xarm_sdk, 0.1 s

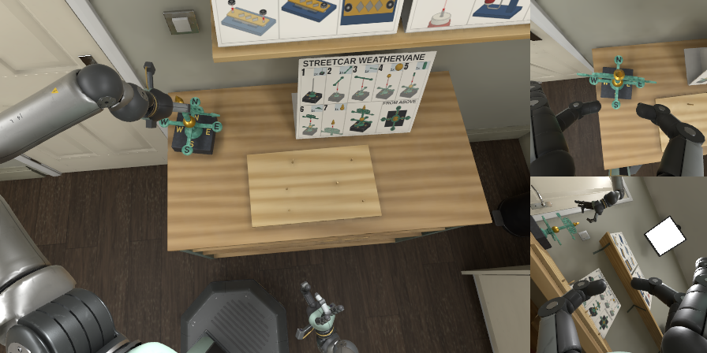R 387 -57 949, 36 69 62, -7 -65 76, 32, tips 0 -26 129, 23 102 129, 0 24 131, -23 103 129. L 487 556 1178, 37 26 -89, 58 -81 0, 46, tips 0 33 129, 23 -103 129, 0 -31 130, -23 -99 132. Base. Camera 335 71 1960, 21 19 -96, 66 -75 -1
right.set_servo_cartesian([387.2, -56.7, 949.5, 50.6, -10.6, 161.4])
right.set_gripper_position(215)
right.move_thumb(0.0, -25.8, 128.8)
right.move_index(23.0, 102.3, 129.1)
right.move_middle(0.0, 23.7, 130.7)
right.move_ring(-23.0, 102.6, 129.2)
left.set_servo_cartesian([487.2, 556.1, 1177.5, 179.7, -26.9, 35.6])
left.set_gripper_position(308)
left.move_thumb(0.0, 32.7, 128.7)
left.move_index(23.0, -102.7, 129.1)
left.move_middle(0.0, -30.8, 130.5)
left.move_ring(-23.0, -99.2, 132.2)
base.move(0.0, 0.0, 0.0)

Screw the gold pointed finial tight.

right.set_servo_cartesian([388.0, -56.8, 949.2, 50.6, -10.7, 161.4])
right.set_gripper_position(218)
right.move_thumb(0.0, -26.0, 128.9)
right.move_index(23.0, 102.6, 128.8)
right.move_middle(0.0, 23.9, 130.6)
right.move_ring(-23.0, 102.6, 129.3)
left.set_servo_cartesian([482.1, 550.6, 1176.2, 179.6, -29.6, 35.7])
left.set_gripper_position(310)
left.move_thumb(0.0, 32.5, 128.8)
left.move_index(23.0, -102.7, 129.2)
left.move_middle(0.0, -30.6, 130.4)
left.move_ring(-23.0, -103.0, 128.4)
base.move(0.0, 0.1, 0.0)
